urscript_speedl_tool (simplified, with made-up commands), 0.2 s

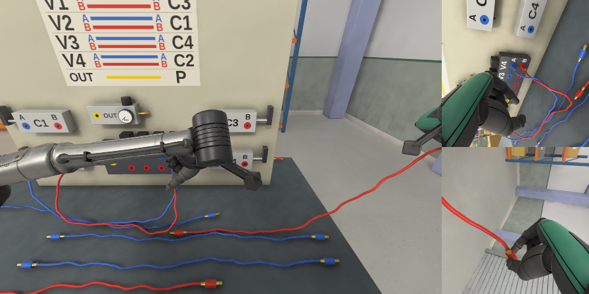R 538 195 387, 79 61 -1, 1 0 100, 2, tips 14 36 124, 16 59 125, 6 45 62, -10 43 56, -22 42 51. L -110 269 347, -61 79 7, -9 2 -100, 10, tips 15 -29 125, 15 -65 125, 6 -44 74, -10 -40 66, -21 -39 59. Base. Head 0 22. Camera 502, 0 46 89, 100 0 0

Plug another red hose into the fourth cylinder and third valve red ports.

right: speedl(in_tool([-0.170, -0.019, -0.030, 0.03, -0.14, 0.02]), a=5)
right: rq_move(255)
right: set_thumb([0.000, 0.000, 0.000])
right: set_index([0.000, 0.000, 0.000])
right: set_middle([0.000, 0.000, 0.000])
right: set_ring([0.000, 0.000, 0.000])
right: set_little([0.000, 0.000, 0.000])
left: speedl(in_tool([0.093, -0.027, -0.033, -0.13, 0.03, -0.17]), a=5)
left: rq_move(228)
left: set_thumb([0.000, 0.000, 0.000])
left: set_index([0.000, 0.000, 0.000])
left: set_middle([0.000, 0.000, 0.000])
left: set_ring([0.000, 0.000, 0.000])
left: set_little([0.000, 0.000, 0.000])
set_base([0.000, 0.000, 0.00])
set_head([0.00, 0.00])
